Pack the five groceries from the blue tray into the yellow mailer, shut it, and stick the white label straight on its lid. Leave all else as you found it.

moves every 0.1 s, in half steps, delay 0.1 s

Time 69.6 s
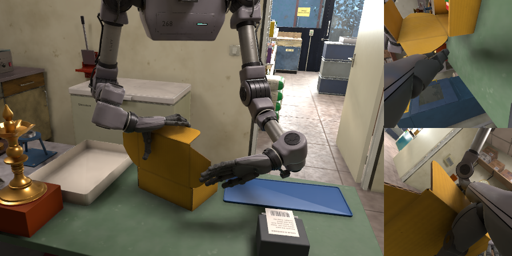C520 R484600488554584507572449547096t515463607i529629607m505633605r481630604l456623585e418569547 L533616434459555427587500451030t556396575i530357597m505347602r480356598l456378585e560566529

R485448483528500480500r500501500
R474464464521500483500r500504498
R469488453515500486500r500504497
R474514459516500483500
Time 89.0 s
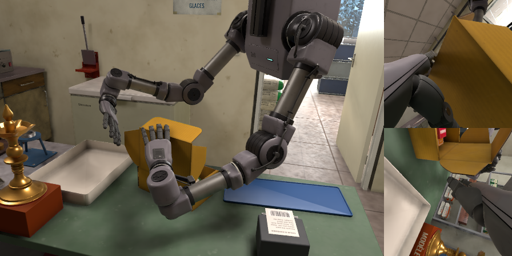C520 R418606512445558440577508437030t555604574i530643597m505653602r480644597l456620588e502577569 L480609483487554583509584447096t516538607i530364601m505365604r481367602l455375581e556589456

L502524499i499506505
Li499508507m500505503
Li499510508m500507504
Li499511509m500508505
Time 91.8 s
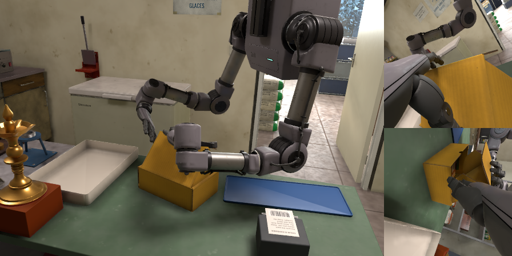C520 R447620536444558440577508436031t555604574i530643597m505655599r480644597l456620588e533594595 L497614494494593536514536408096t516538607i529371607m505368606r481365600l455375581e574596465

Rm500498503 L504506500i500498498m500505502r500504504
L493494490509498500500
L486482485523500502500
L481478484530500503500m500502501
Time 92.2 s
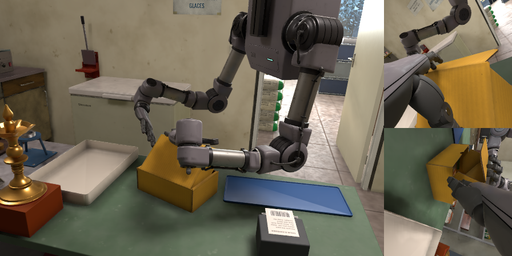C520 R446620538444558440577508436030t555604574i530643597m505654602r480644597l456620588e530593597 L498614494494594535515535408096t516538607i529368604m505370607r481368603l455375581e575597466

L480478485530500503500m500501501
L480480485531498505500m500500501r500499499
L480480485531498505500m500498500r500498498
L481482489529500506500m500497498
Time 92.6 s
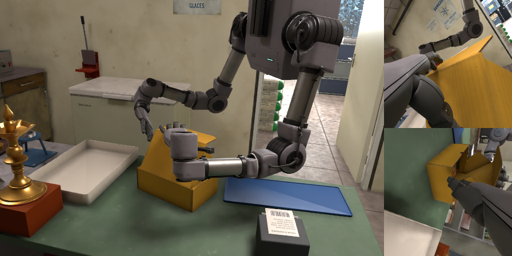C520 R446620537444558440577508436030t555604574i530643597m505654602r480644597l456620588e530593597 L493609492491583555514555418096t516538607i529368604m505371608r481369603l455375581e572595462

L480484492527500505500m500497498
L488490494519500502500
L496496497507500501500
L500500500
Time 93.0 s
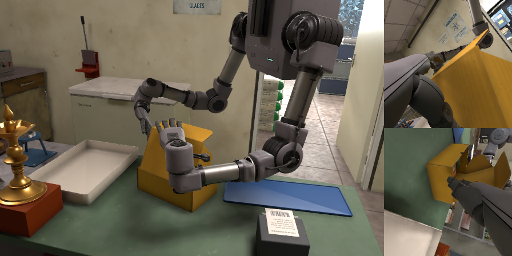C520 R446620537444558440577508436030t555604574i530643597m505654602r480644597l456620588e530593597 L490606490490573567512568428096t516538607i529368604m505367606r481367602l455375581e569595460

hold
R504500503502500499500 L496500497m500499500
R518502520508504489500 L481500483496498500500
R534502539514510478500 L464502462491498500500
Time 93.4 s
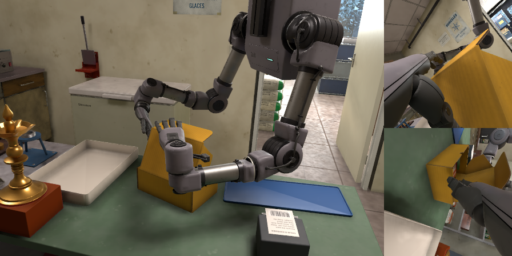C520 R446620538445559441577508436030t555604574i530643597m505654602r480644597l456620588e530593597 L490606490489573567512568428096t516538607i529368604m505367606r481367602l455375581e569594460

R546502554516512473500 L452504450488498499500
R550502558517512470500 L451510448488496499500
R553502559518512469500l500499500 L463530460492498497500
R554500558518512469500 L479548475
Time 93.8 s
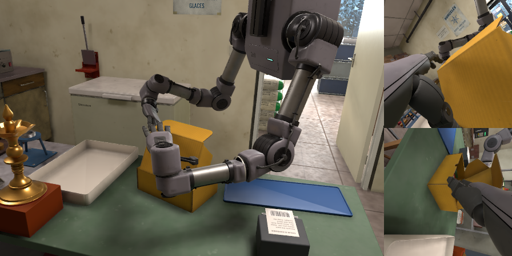C520 R456621549453575453572501430030t555604574i530643597m505654602r480644597l456620588e535593605 L480607480489578562514563423096t516538607i529368604m505366606r481367602l455375581e561591454

R560496556513514467500 L492558488
R563492548510514466500l499504495 L503554501498498501500
R569486533506516466500 L513544518
R576482515500516467500 L521532530
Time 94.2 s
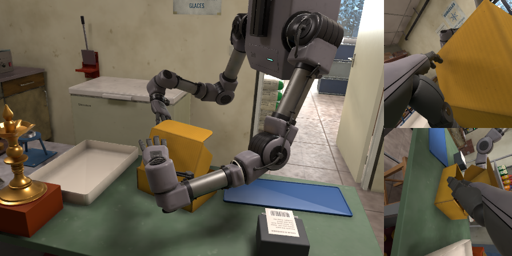C520 R469620560468588465564492423030t555604574i530643597m505654602r480644597l456619590e541590618 L479618478489578561515562423096t516538607i529368604m505366606r481367602l455375581e557589453

R585484493497518466500 L524528535
R590488475498518468500 L522528532
R593492458496520469500 L518526524
R593494449495520471500 L517524521i500502502
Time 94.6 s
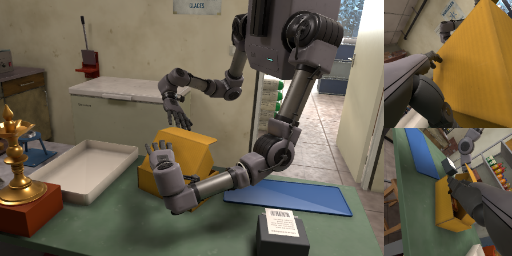C520 R487617558485593467549478416030t555604574i530643597m505654602r480644597l456620588e550587627 L483624485489578561515562423096t516538607i529366603m505366606r481367602l455375581e562592457

R595494448495520471500 L510516515
R597494447495522471500 L505508506
R596496450493522472500 Li500503503
R587500450494520474500
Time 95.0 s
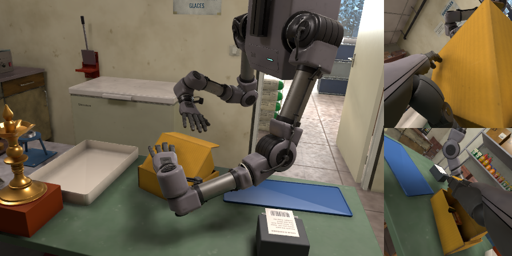C520 R507616547498594465530467410030t555604574i530643597m505654602r480644597l456620588e568591618 L485627487489578561515562423096t516538607i529366603m505366606r481367602l455375581e564593459

R558508450495514480500
R521516450496508487500 Li500504503
R494526456
R483536464 Li499505504
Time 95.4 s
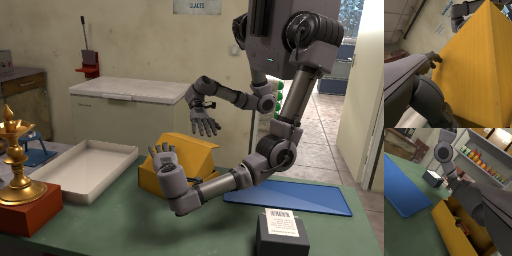C520 R517618537507592461517461410030t555604574i530643597m505654602r480644597l456620588e584593597 L485627487489578561515562423096t516538607i529366604m505366606r481367602l455375581e564593459

R483546473500500500500
R487552482r500499501
R484554476
R478546468r500499502l500502497 L500502500496500500500
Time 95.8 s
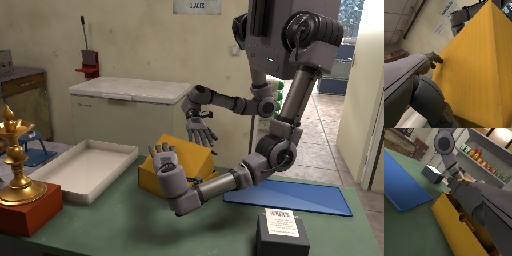C520 R514628532507592461517460410030t555604574i530643597m505654602r480645597l456621588e583595586 L485627487489579561515562423096t516538607i529369606m505366606r481367602l455375581e564593459

R480540472l500502496 L504504498484500499500i500502501
R488536484r500499502 L508510498473500495500i500501500
R500534500 L511516499465500492500i500501499
R504528509r500500499 L511516499465500492500i500501500
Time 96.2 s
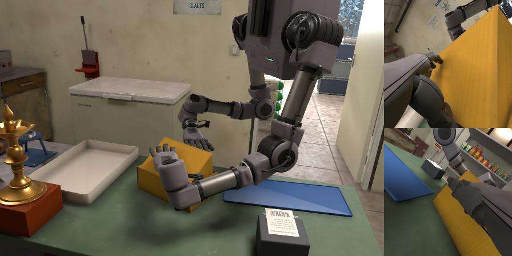C520 R511636527507592460517460410030t555604574i530643597m505654602r480645598l456620588e579595580 L486628487491586551516551416096t514538606i529369605m505366606r481367602l455375581e566593459

R504516509r500500499 L508512498476500496500t501500500
R503504507r500500499l499503495 L504508500
R510494517l499503495 Lt502500500
R523490533r500500501l499504493 L503506501495500498500i499505504
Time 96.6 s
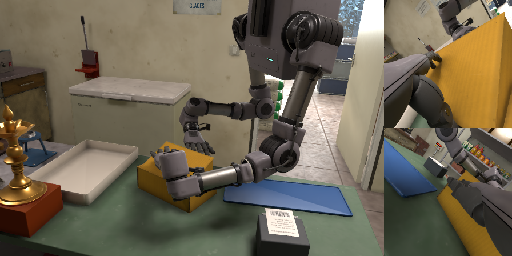C520 R513639529507592461517460410030t555604574i530643597m505654602r480643598l456620588e580595582 L487630486493592539516540410096t514538606i529366602m505366606r481367602l455375581e567594460

R533480551r500501499 L503510501485500496500i499505505
R538472557l499503496 L504514498476500496500i499506505
R536468552l500501498 L504516498469498495500
R528472540l500501498 L503518496469498495500i499507505
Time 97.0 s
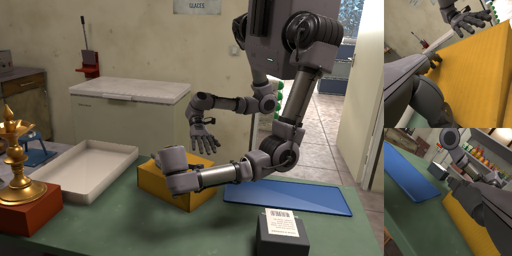C520 R519634539507592461517461410030t555604574i530643597m505654602r480644598l456623585e585593595 L488632485495595529517530406096t515538607i529366603m505366606r481367602l455375581e567594461

R517482521 L502516495471498494500t502501500
Rl500501498 L500514496478500495500m500501500
hold
Rl500501498 L501512497490498498500t499500499m500505503
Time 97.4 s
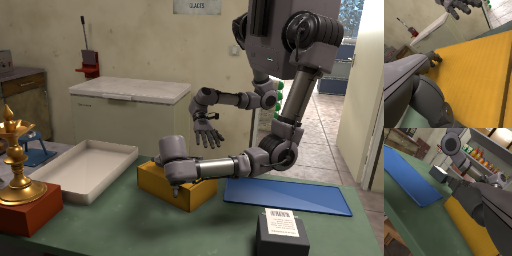C520 R522631542507592461517461410030t555604574i530643597m505654602r480644597l456621587e588590605 L488633484497599514517515403096t517538607i529365602m505362602r481367602l455375581e567594463

Rl499503497 L499496494i499508506m500506504
R501500502 L495476489i499508507m500507505
L491452486i499508506
Rl500499500 L491434486m500501501
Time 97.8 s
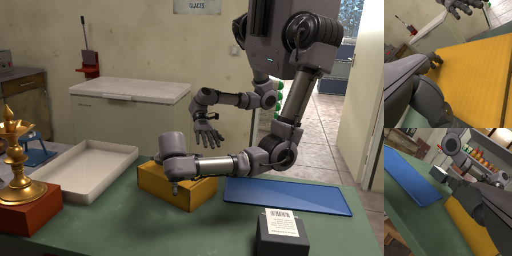C520 R522631543507592461517461410030t555604574i530643597m505654602r480644597l455623584e588590605 L487630482498599512518512402096t516537607i529372607m505368606r481367602l455375581e566594463

L494434492i500497497m500498499
L496448497i501494496
L498468501
hold
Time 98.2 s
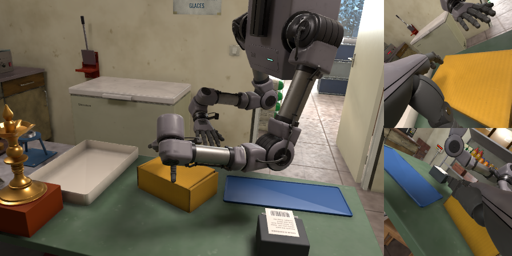C520 R522631543507592461517461410030t555604574i530643597m505654602r480644597l456622585e588590605 L486618481498599511518511402096t516537607i529369605m505367606r481367602l455375581e563593461

hold
hold
L519506516485504496500
L539512530469508495500
L548516539464508495500
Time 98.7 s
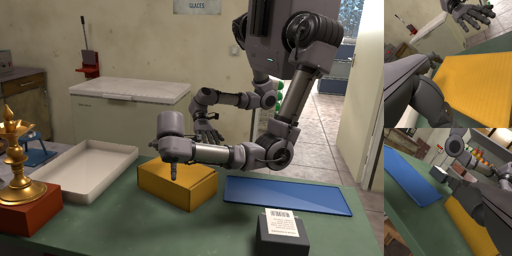C520 R522631542507592461517461410030t555604574i530643597m505654602r480644597l456622585e588590605 L487618481499600507517507402096t516537607i529368605m505367606r481367602l455375581e563593462

L543520535466506494500
L527526518478504495500
L511530508490502498500
L503530501
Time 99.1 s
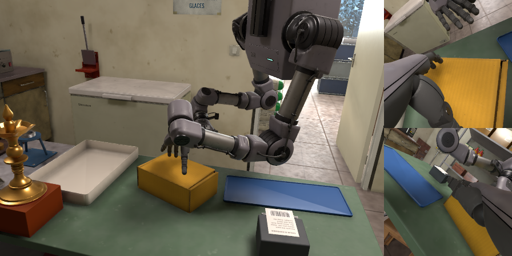C520 R522631543507592461517461410030t555604574i530643597m505654602r480644597l456622585e588590605 L496622487502599484513484402096t516537607i529368605m505367606r481367602l455375581e568596477

L500524500
L502524499
L500526500
L501520502m500500502
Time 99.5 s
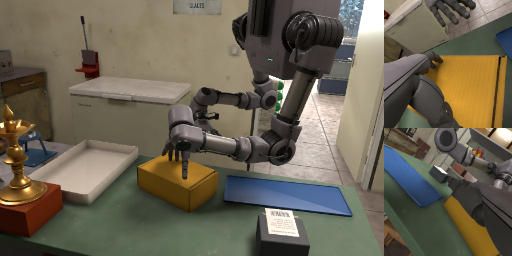C520 R522631542507592461517461410030t555604574i530643597m505654602r480644597l456622585e588590605 L496626487501599485512485402096t516537607i529368605m505366604r481367602l455375581e570596477

hold
L500510500495500498500
hold
Lm500500503
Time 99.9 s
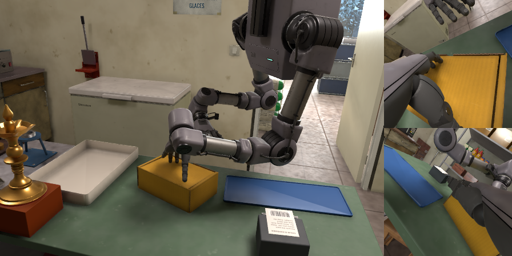C520 R522631542507592461517461410030t555604574i530643597m505654602r480644597l456622585e588590605 L496628487501599486512486402096t516537607i529368605m505366604r481367602l455375581e570596476

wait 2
L500494500
L497480499495498498500
L488462493504498500500m500501502
L479450484513496500500m500501499
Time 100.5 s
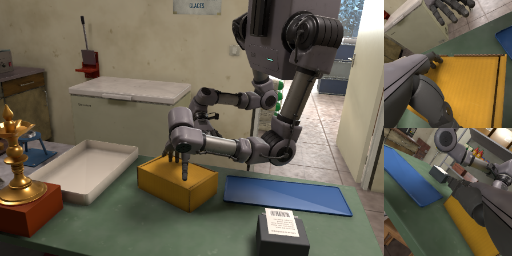C520 R522631543507592461517461410030t555604574i530643597m505654602r480644597l456622585e588590605 L496626487501599485512485402096t516537607i529368605m505366607r481367602l455375581e569596476

L476450478516496501500
L481460483514496502500
L489476492510498502500
L496492495
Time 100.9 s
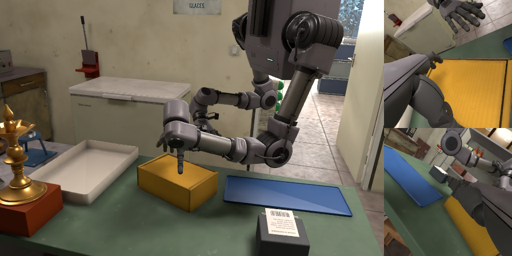C520 R522631543507592461517461410030t555604574i530643597m505654602r480644597l456622585e588590605 L492616485501600495515495401096t516537607i529368605m505367606r481367602l455375581e564595469

hold
hold
B500499501
B497495507
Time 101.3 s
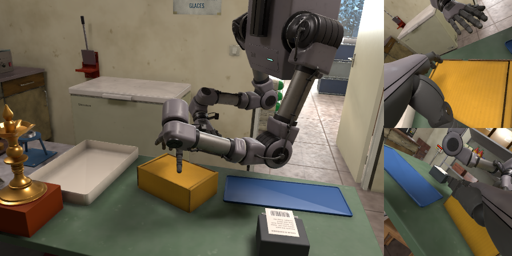C520 R522631543507592461517461410030t555604574i530643597m505654602r480644597l456622585e588590605 L491615484500600497515497401096t516537607i529368605m505367606r481367602l455375581e564594467

B493486520
B487475536
B483464550
B479456561
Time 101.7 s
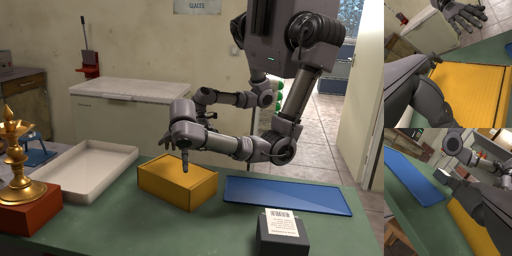C520 R523631546510592462523461411030t555604574i530643597m505654602r480644597l456622585e586590610 L496615485500600497522497403096t516537607i529368605m505367606r481367602l455375581e568594472

B477450569
B476446576
B476445576
B476446575
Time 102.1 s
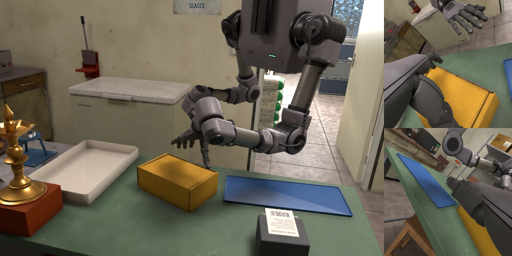C520 R524631557517592465540461417030t555604574i530643597m505654602r480644597l456622585e573590631 L510616492501600497541497409096t516537607i529368605m505367606r481367602l455375581e583594492

B477449572
B479455564
B482462553
B487473539
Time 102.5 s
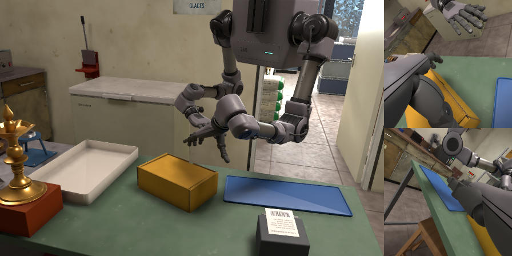C520 R523631567524592469556461427030t555604574i530643597m505654602r480644597l456622585e556590650 L522616501501600498558497419096t516537607i529368605m505367606r481367602l455375581e594594516

B492483524
hold
hold
hold
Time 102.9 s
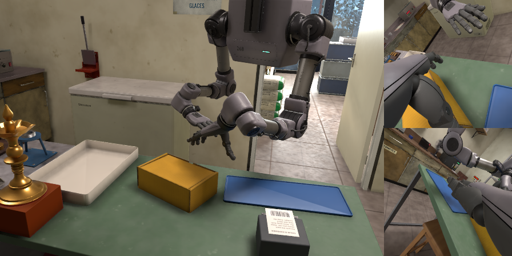C520 R522631570526592470560461431030t555604574i530643597m505654602r480644597l456622585e548590657 L525616504502600498563497422096t516537607i529368605m505367606r481367602l455375581e596594526

hold
hold
hold
hold
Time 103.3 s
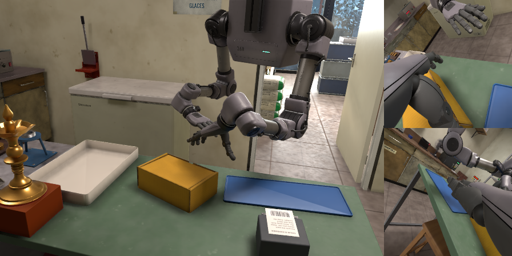C520 R522631570526592470560461430030t555604574i530643597m505654602r480644597l456622585e548590657 L525615504502600497563497422096t516537607i529368605m505367606r481367602l455375581e596594526

hold
Lt500498502i500504505m500501502r500502502
Lt499491508i499510511m500508508r503528512l502509510
Lt499483512i498521516m500517514r506571503l510544524
Lt500480512i498520513m500519514r507581475l516577506
Li499512507m500518511r504557457l515572469
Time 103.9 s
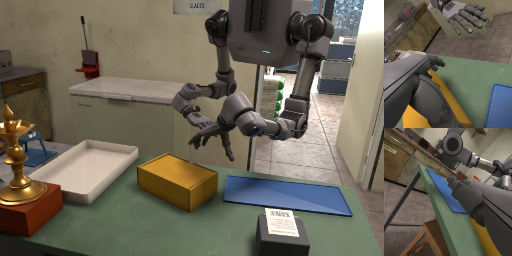C520 R522631570526592470560461430030t555604574i530643597m505654602r480644597l456622585e548590657 L525615504502600497563497422096t515528615i528378616m505375614r485403614l459390596e596594526

Lt500491504i499508504r501522464l508540458
Lm500506503r500505485
Lr500501494
L503502496499498503500t500493501i500503501m500503500r500501496l500500496
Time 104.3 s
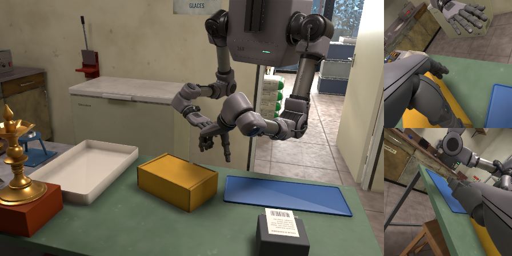C520 R522631570526592470560461430030t555604574i530643597m505654602r480644597l456622585e548590657 L525615504502600497563497422096t515512623i526393624m505393625r489459570l473463564e596594526

L517510485501492515500t500490501i499506501m500506500
L531518472501484526500t500488501i499508501m500509500r500500499
L539522466500480533500t500489500i499509500m500510500l500500499
L539520466500478533500t500489500i499509500m500511500
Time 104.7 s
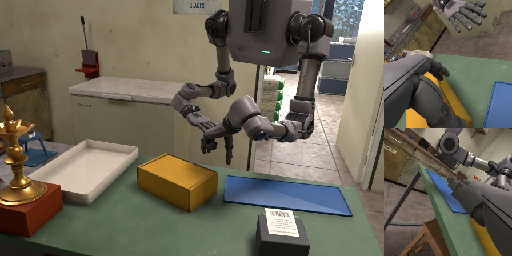C520 R522631570526592470560461430030t555604574i530643597m505654602r480644597l456622585e548590657 L528617501493600498567503426087t515502624i525401625m505399625r489460566l473463560e605595524

L538520468500478533500t500489500i499510500m500511500
L539520466502478532500t500489500i499510500m500511500
L539518466500478533500t500489500i499510500m500511500
L539514466500476533500t500489500i499510500m500511500
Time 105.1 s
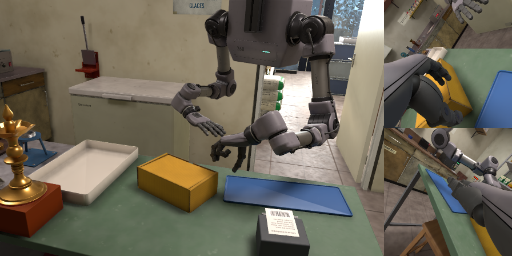C520 R522631570526592470560460430030t555604574i530643597m505654602r480644597l456622585e548590657 L534621494470595496575521437060t515488624i524413625m505414625r489460566l473463560e627594523

L539512470500476533500t500490500i499511500m500511500
L541510469501476530500t500491500i499511500m500511500
L539510470501476530500t500499500m500505500
L539508470499474529500t500498500i500505500m500505500
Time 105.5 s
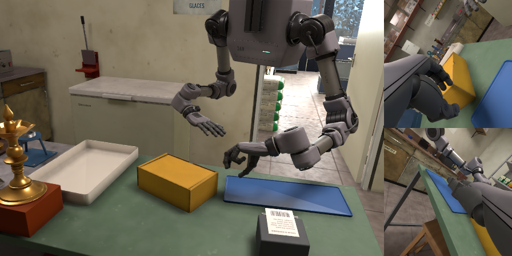C520 R522631570526592470560460430030t555604574i530643597m505654602r480644597l456622585e548590657 L542623487451587491577539450033t515476624i523427626m505428625r489460566l473463560e643590526

L540510472498472528500t500500499i500501500m500501500
L543508473498472528500t500495499i500503499m500503499r500500498l500500499
L541508474498472528500t500499500i500502500m500502500r500500499l500499500
L539508475500470527500m500501500l500499500
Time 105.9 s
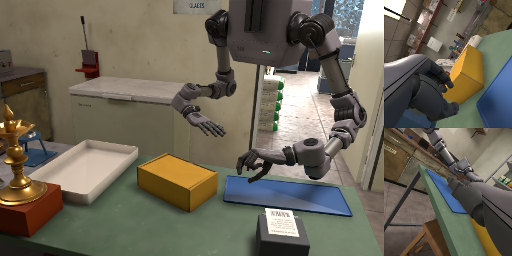C520 R522631570526592470560461430030t555604574i530643597m505654602r480644597l456622585e548590657 L550624480437575480576555465027t515474624i522432625m505432625r489460566l473463559e653587533

L536506478499470525500t500497500i500503500m500502500r500500499l500500499
L534504479499470525500t500502500i500501500m500499500r500500501l500501500
L533502480497468526500t500497500i500502500m500502500r500500501
L529500482496468524500t500501500i500499500m500500501
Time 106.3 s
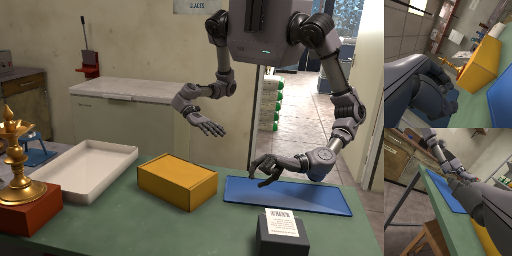C520 R522631570526592470560461430030t555604574i530643597m505654602r480644597l456622585e548590657 L558625474430563466571568480023t515472624i522435625m505434625r489460565l473462559e656587541

L528498484498468523500
L527496483498466523500
L525494483497466521500t500500501
L523494482497466521500
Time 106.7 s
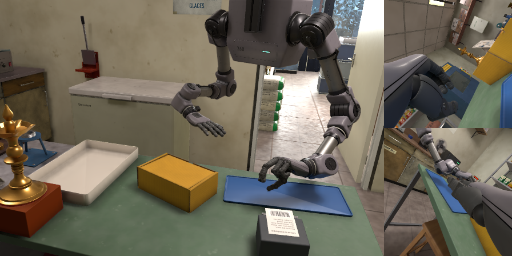C520 R522631570526592470560461430030t555604574i530643597m505654602r480644597l456622585e548590657 L564624470431551449562579494024t515473624i522434625m505434626r489460566l473463559e655587550

L521494483499466521500
L521494483499464521500
L519492484500464518500
L516490483500464518500
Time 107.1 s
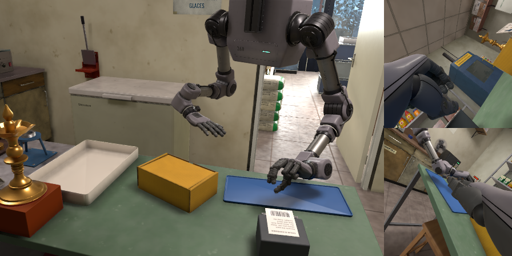C520 R522631570526592470560461430030t555604574i530643597m505654602r480644597l456622585e548590657 L570623465438541433550587507024t515472625i522434625m505434626r489460566l473463559e651589558

L514490482501464517500
L510488484502462514500
L508486485504464513500
L507484486506464513500
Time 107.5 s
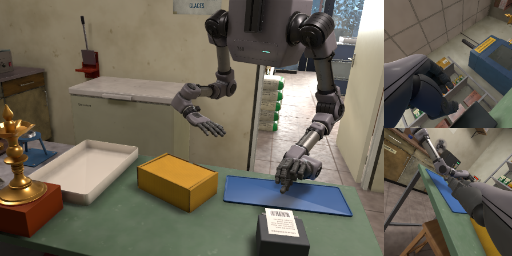C520 R522631570526592470560461430030t555604574i530643597m505654602r480644597l456622585e548590657 L573621461453535419535592519024t515472625i522434625m505434626r489460566l473463559e645590564

L502482486508464512500
L496478487511464513500
L487472491514464511500
L480466492518466509500
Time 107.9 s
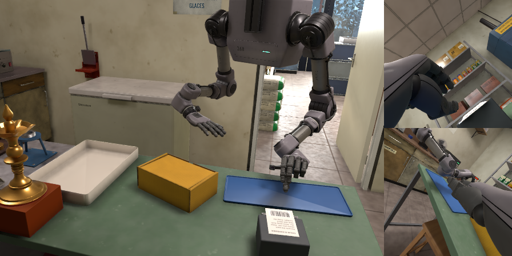C520 R522631570526592470560461430030t555604574i530643597m505654602r480644597l456622585e548590657 L575617458471536411520593532024t515472625i522434625m505434626r489460566l473463559e639591568

L471460496522472505500
L469460499523480502500
L477472502516490501500
hold
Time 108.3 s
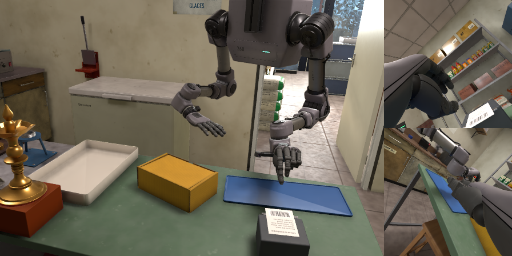C520 R522631570526592470560461430030t555604574i530643597m505654602r480644597l456622585e548590657 L570610457487548413508588547024t515472625i522434625m505434626r489460566l473463559e634592570

hold
hold
hold
L499506498
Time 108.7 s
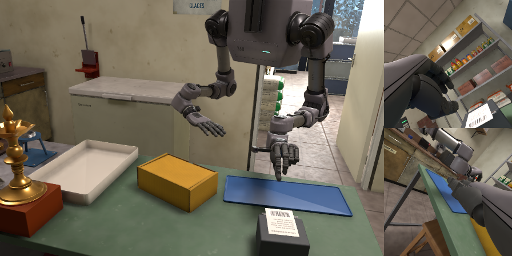C520 R522631570526592470560461430030t555604574i530643597m505654602r480644597l456622585e548590657 L569609458488550414507586550024t515472625i522434625m505434626r489460566l473463559e634592570

L500526491
L499550483
L496566478
L496568478
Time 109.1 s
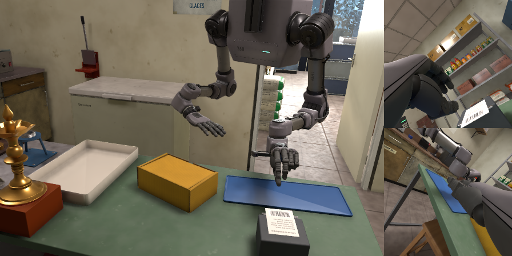C520 R522631570526592470560461430030t555604574i530643597m505654602r480644597l456622585e548590657 L569614456488550414507587550024t515472625i522434625m505434626r489460566l473463559e633593568

L496564473
L497552470
L495534467
L496520464
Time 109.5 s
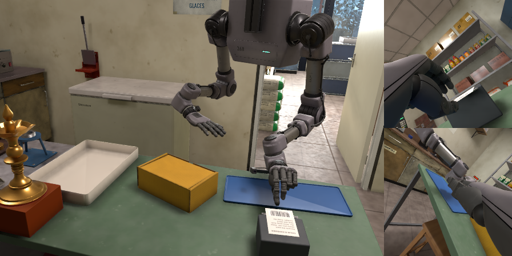C520 R522631570526592470560461430030t555604574i530643597m505654602r480644597l456622585e548590657 L568627450488550414507587549024t515472625i522434625m505434626r489460566l473463559e627596562

L496510464
L496504469
L496502482
hold
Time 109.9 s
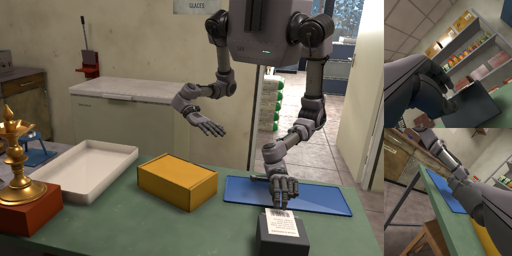C520 R522631570526592470560461430030t555604574i530643597m505654602r480644597l456622585e548590657 L567629443488550414507587549024t515472625i522434625m505434626r489460566l473463559e626597555

L500500500
Lt500497499i500501500m500503499
Lt500494499i500505500m500506499
hold
